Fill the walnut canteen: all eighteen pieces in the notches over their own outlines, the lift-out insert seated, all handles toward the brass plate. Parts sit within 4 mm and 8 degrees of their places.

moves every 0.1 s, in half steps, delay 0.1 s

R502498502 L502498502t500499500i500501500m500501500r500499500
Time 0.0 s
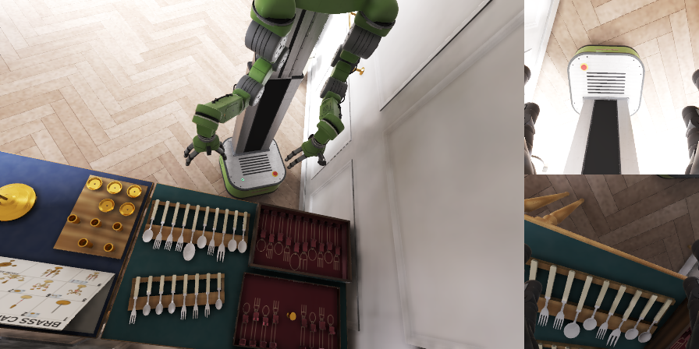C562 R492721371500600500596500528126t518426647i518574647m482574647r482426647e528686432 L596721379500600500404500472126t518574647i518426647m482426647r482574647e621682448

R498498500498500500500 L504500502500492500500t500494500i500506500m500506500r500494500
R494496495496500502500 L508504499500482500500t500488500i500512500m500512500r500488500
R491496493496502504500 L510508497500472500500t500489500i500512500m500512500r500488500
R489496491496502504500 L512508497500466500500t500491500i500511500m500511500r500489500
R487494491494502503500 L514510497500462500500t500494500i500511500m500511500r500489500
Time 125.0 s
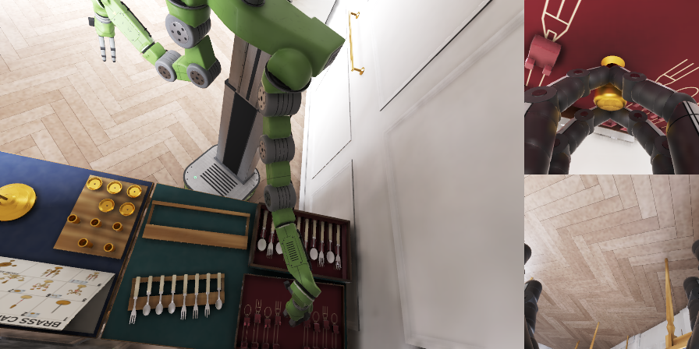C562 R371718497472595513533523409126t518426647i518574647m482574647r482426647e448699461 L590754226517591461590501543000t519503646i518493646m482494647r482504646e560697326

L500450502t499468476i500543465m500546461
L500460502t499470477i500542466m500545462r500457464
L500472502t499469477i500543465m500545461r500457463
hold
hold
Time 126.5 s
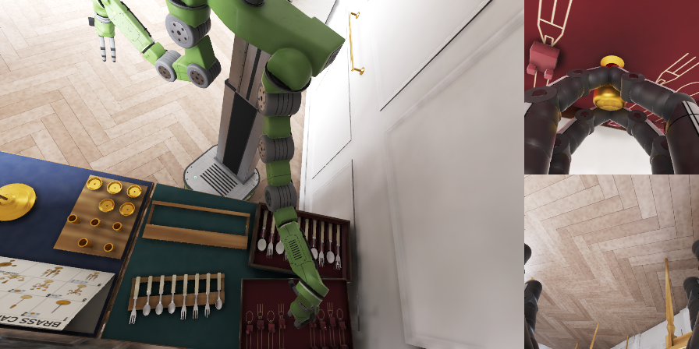C562 R371718497472595513533523409126t518426647i518574647m482574647r482426647e448698461 L590743227518591462590501543000t519502645i518493646m482495647r482504646e560695325

R500474504e500474500 L500468504e500474498
R500462504e500462500 L500452502e500460498
R500462504e500460500 L500454504e500458498
R500472504e500468500 L500464504e500466498
hold
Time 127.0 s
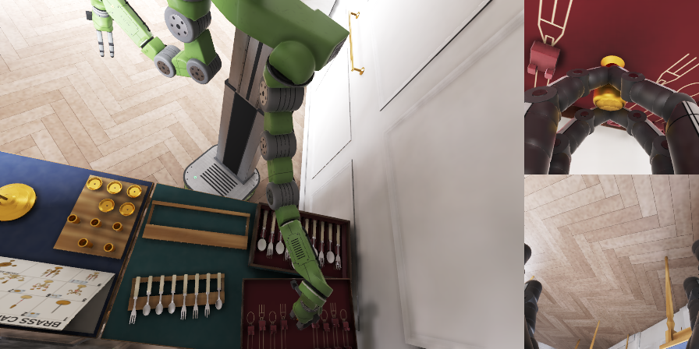C562 R371710497472595513533523409126t518426647i518574647m482574647r482426647e448690461 L590735227518591461590501543000t520502645i518493646m482495647r482504646e560687325

hold
hold
hold
hold
L499494506
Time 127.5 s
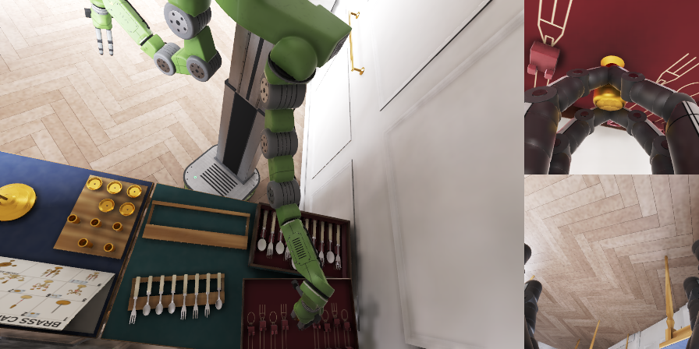C562 R371710497472595513533523409126t518426647i518574647m482574647r482426647e448690461 L590734226517591462590501543000t520502645i518493646m482495647r482504646e560687325

L499494508500502500500
L499496514500506500500
L500496518500510500500t499470478
L500500522500512500500
L500498524500514500500
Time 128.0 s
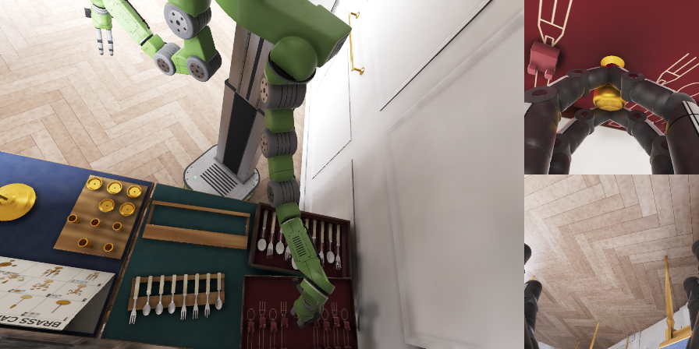C562 R371710497472595513533523409126t518426647i518574647m482574647r482426647e448690461 L590734229516591461593500538000t520502645i518493646m482495647r482504646e560689328

L497500530500518500500
L499500534500520500500
L499500538500522500500
L499498538500526500500
L498498542500528502500
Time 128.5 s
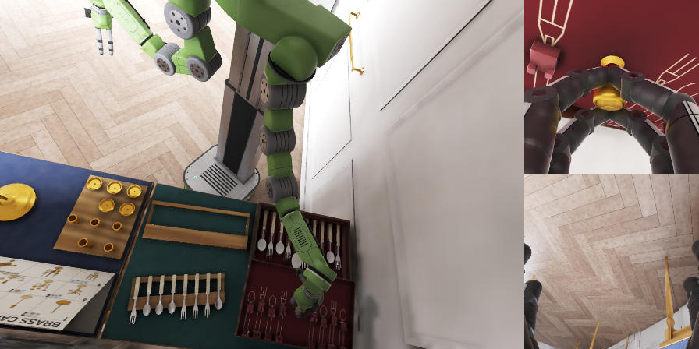C562 R371710497472595513533523409126t518426647i518574647m482574647r482426647e448690461 L589736236509591459598500521000t520502645i518493646m482495647r482504646e561695335

L498498544500530502500
L498498546502532500500
L498496544502534500500
L498496544502536502500
L498496544500538502500
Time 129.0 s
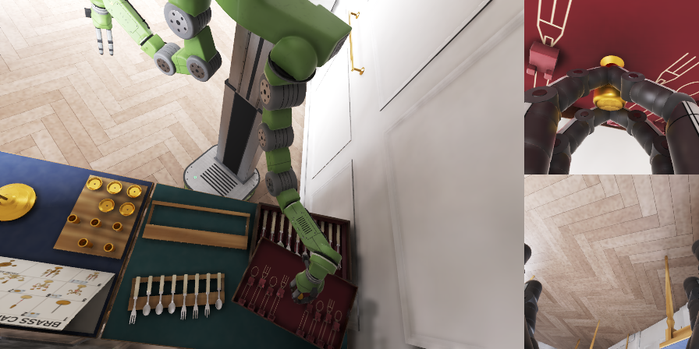C562 R371710497472595513533523409126t518426647i518574647m482574647r482426647e448690461 L588736246498591459600501496000t520502645i518493646m482495647r482504646e562699342

L498496544500540500500
L498496542502540500500
L501496538502542502500
L501496536502544502500
L503496534502544502500
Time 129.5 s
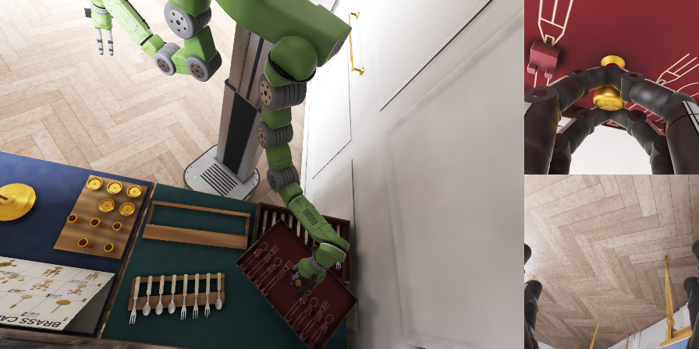C562 R371710497472595513533523409126t518426647i518574647m482574647r482426647e448690461 L587736257481591463591502457000t519502645i518493646m482495647r482504646e566700346

L503496530502544502500
L504494526500546502500
L504496524500548502500
L506496521500548502500
L504494518502548502500
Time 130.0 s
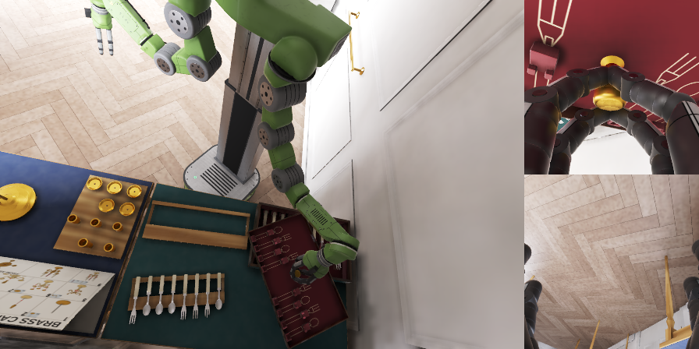C562 R371710497472595513533523409126t518426647i518574647m482574647r482426647e448690461 L587736264467591475566503425000t520502645i518493646m482495647r482504646e570696344

L505496516502548500500
L505494514500548502500
L507494515500548502500
L507494515500548502500
L507496515500548502500
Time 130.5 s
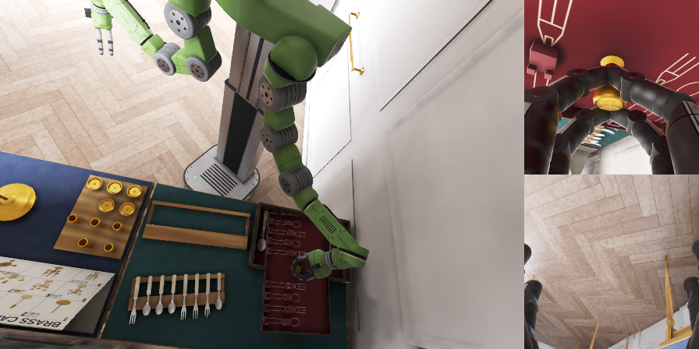C562 R371710497472595513533523409126t518426647i518574647m482574647r482426647e448690461 L588736268458590492528505404000t520502645i518493646m482495647r482504646e575688338

L507496517500548502500
L508494519502548502500
L510494519502548502500
L510494521500548502500
L512496525500546502500
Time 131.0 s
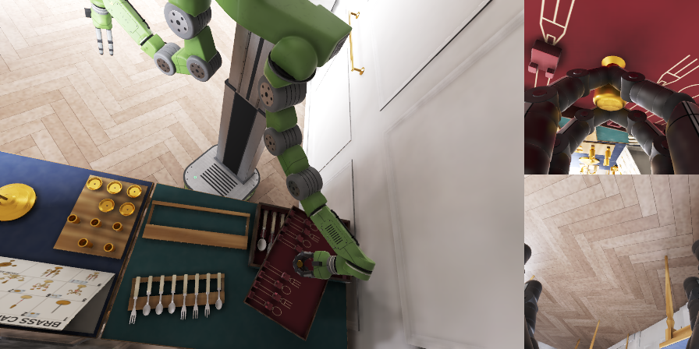C562 R371709497472595513533523409126t518426647i518574647m482574647r482426647e448690461 L590736273457589512485506401000t520502645i518493646m482495647r482504646e578677331

L514494525500544502500
L516494528500544502500
L517494530500542502500t499469477
L519496532500542502500t499470477
L521494532500540502500
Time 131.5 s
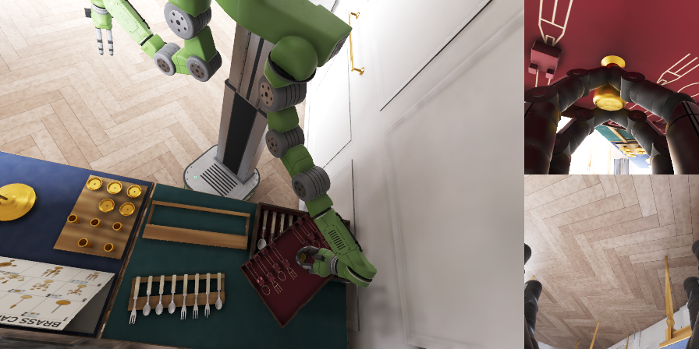C562 R371709497472595513533523409126t518426647i518574647m482574647r482426647e448690461 L594736280462588528448505415000t520502645i518493646m482495647r482504646e579669329

L521494534500538502500e500486500
L521494534502536502500t499469477e498496504
L519496534502536502500t499470478e497502506
L519494532500534502500
L517496532500532502500
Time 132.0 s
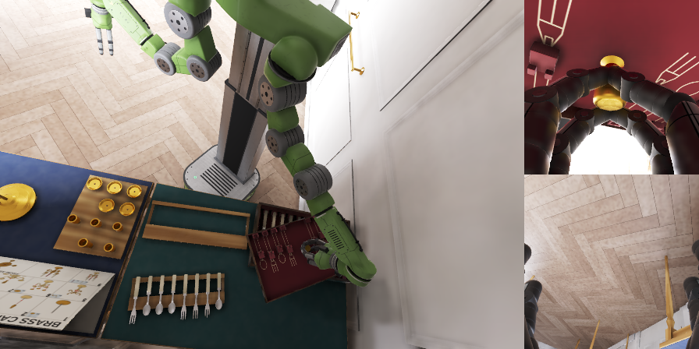C562 R371709497472595513533523409126t518426647i518574647m482574647r482426647e448690461 L600736289472588539422503437000t519502645i518493646m482495647r482504646e578667330

L517494530502528502500
L518494528502526502500e497500510
L516492526500524502500t499469477
L514494525500522502500t499470478
L512492521500518502500
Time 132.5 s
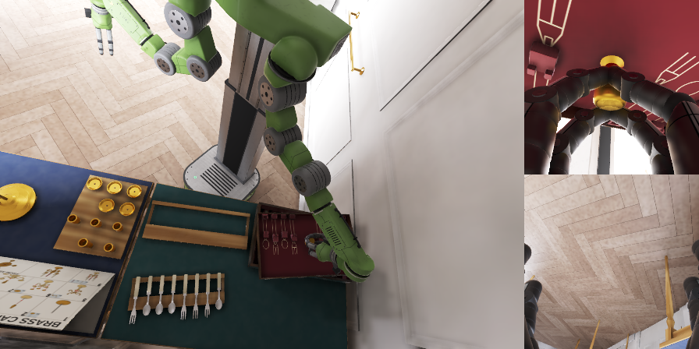C562 R371709497472595513533523409126t518426647i518574647m482574647r482426647e448690461 L604736296480587545409501458000t519502645i518493646m482495647r482504646e577667333

L510494519502516502500t499469477
L509494515500514500500t499470478e495502508
L507494513500512500500e495506508
L503494510
L503494506500504500500
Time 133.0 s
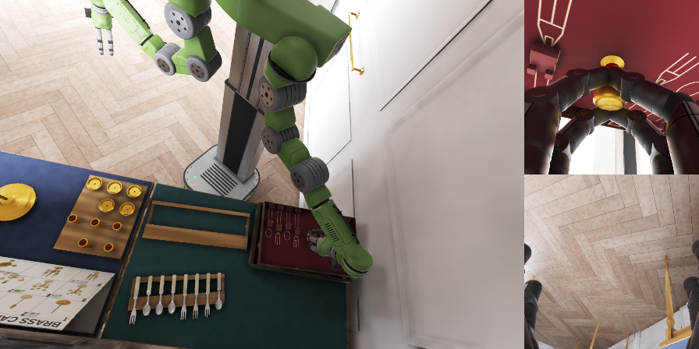C562 R371709497472595513533523409126t518426647i518574647m482574647r482426647e448690461 L607735299486587547405501470000t519502645i518493646m482495647r482504646e576667335

Lt499469477
Lt499470478
Lt499469477
hold
L498496504t499470478
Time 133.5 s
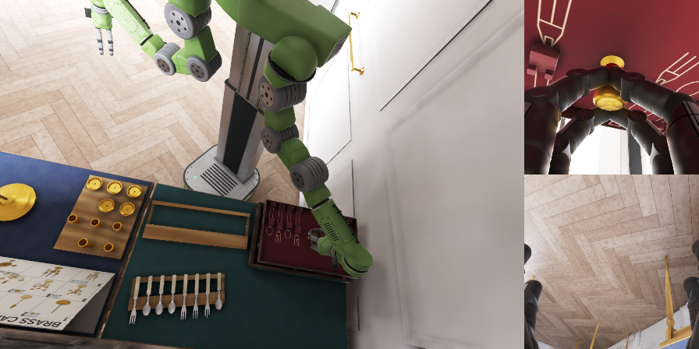C562 R371709497472595513533523409126t518426647i518574647m482574647r482426647e448690461 L607735300486587547404500471000t519502645i518493646m482495647r482504646e576667335

L498504504
L498516504t499469477
L498524502502500500500
L496530502t499470478
L498526500t499469477
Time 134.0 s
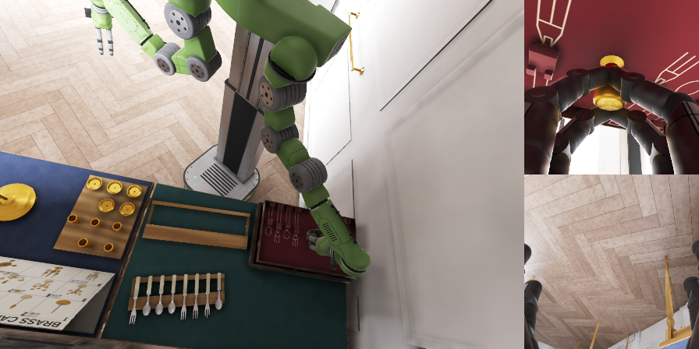C562 R371710497472595513533523409126t518426647i518574647m482574647r482426647e448690461 L606740300486587548404501471000t519502645i518493646m482495647r482504646e576671335

L498522502t499470478
L500512502t499469477
L500508504
hold
Lt499470478
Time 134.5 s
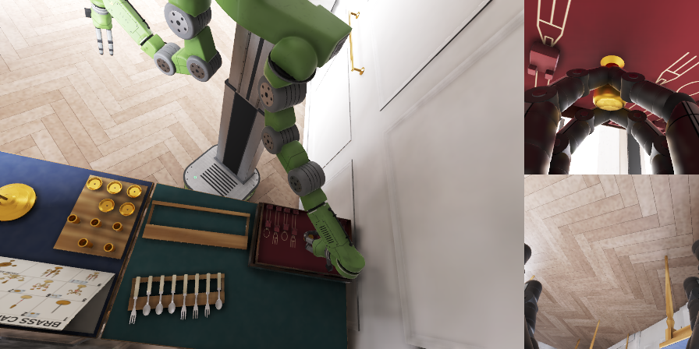C562 R371709497472595513533523409126t518426647i518574647m482574647r482426647e448690461 L606745300486587548404501471000t519502645i518493646m482495647r482504646e576674335

hold
Lt499469477
hold
L500498502498502500500
hold
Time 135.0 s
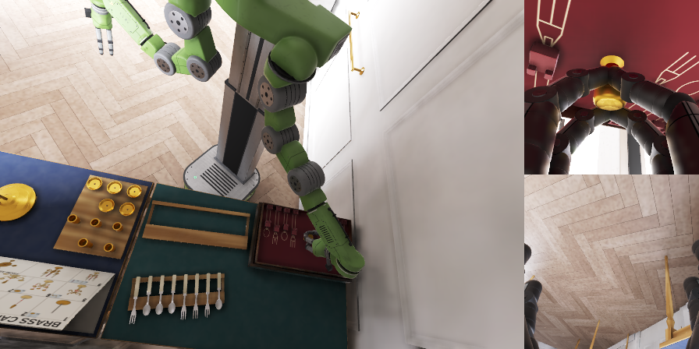C562 R371709497472595513533523409126t518426647i518574647m482574647r482426647e448690461 L606745300486587548404501471000t519502645i518493646m482495647r482504646e576674335

L500500500
L500502500t500470478
L500506502t500469477
L500510502
L500514502t499470478
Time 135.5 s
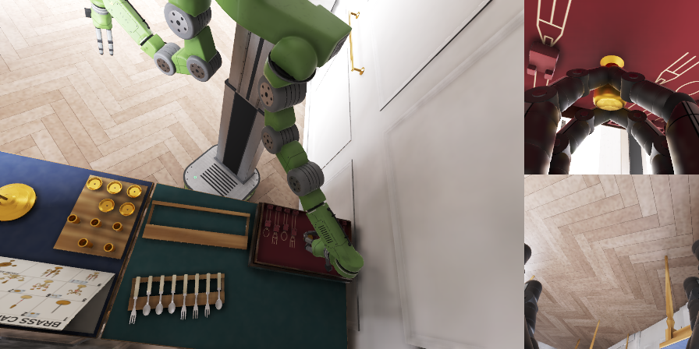C562 R371709497472595513533523409126t518426647i518574647m482574647r482426647e448690461 L606747300486587547404500471000t520502645i518493646m482495647r482504646e576676335

L500514502
L500514502
L500514502
L500512502
L500508502e500496496
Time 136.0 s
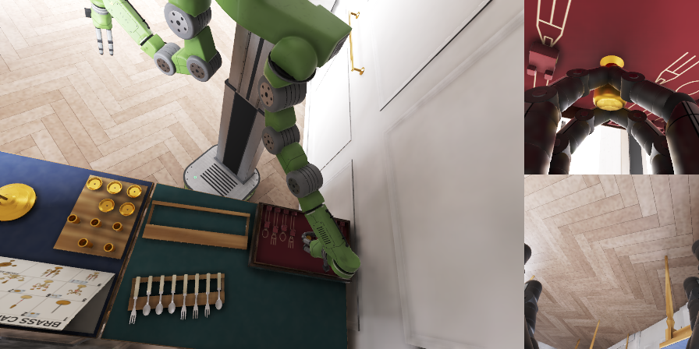C562 R371709497472595513533523409126t518426647i518574647m482574647r482426647e448690461 L606752300486587547404500471000t519502645i518493646m482495647r482504646e576679334

hold
L500498502
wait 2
L500500502t499474481i500539470m500541467r500461468
Lt499491492i500521486m500521485r500481486
Lt499513500i500494499m500493498r500508499
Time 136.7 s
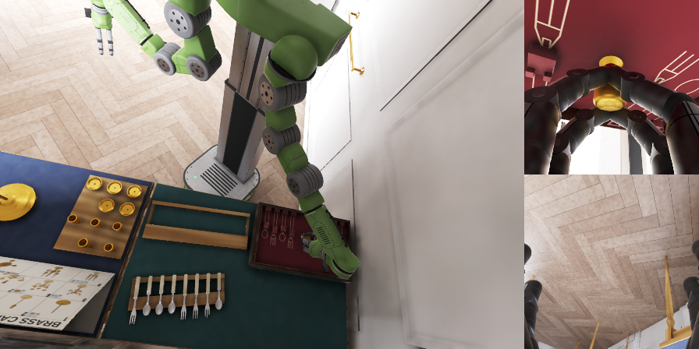C562 R371710497472595513533523409126t518426647i518574647m482574647r482426647e448690461 L606753300486587547404501471000t520502645i518493646m482495647r482504646e577678334

Lt499521502i500484501m500482500r500519501
hold
Li500486502m500486502r500514502
Li500494500
Li500498500m500498500r500502500
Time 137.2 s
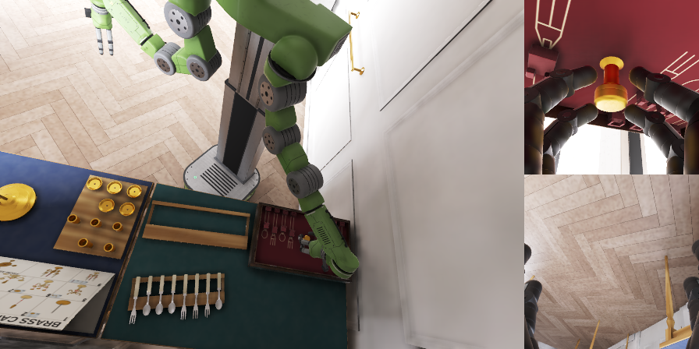C562 R371710497472595513533523409126t518426647i518574647m482574647r482426647e448690461 L606753300486587547404500471029t519523647i518478647m482478647r482522647e577678334

L500492502
L500482502
L500468502
L500458504
L492456497500496496500
